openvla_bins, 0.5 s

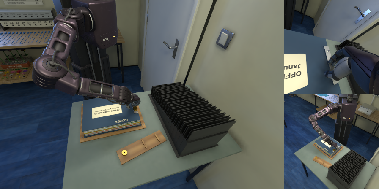R -66 64 759, -6 72 69, 48 -59 65, 22, tips 12 21 105, 17 56 105, 3 56 105, -11 57 102, -23 59 91. Base. Camera 660, 6 -72 -70

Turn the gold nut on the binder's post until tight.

164 144 115 128 128 128 69 128 128 128 128 128 128 128 128 128 128 128 128 128 128 128 128 128 128
